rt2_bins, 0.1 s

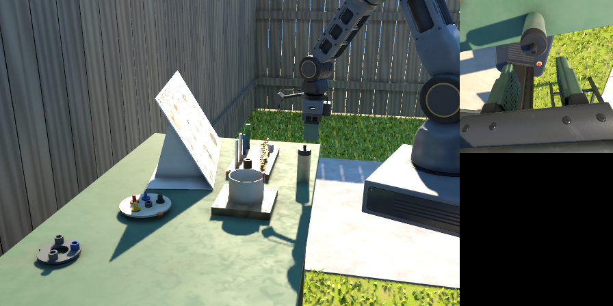R 419 -46 149, 1 0 -100, 37 -93 0, 48. Base. Camera -124 1165 561, 53 -78 -34, -83 -56 0

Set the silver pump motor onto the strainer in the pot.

0 131 129 123 128 128 128 126 128 128 128
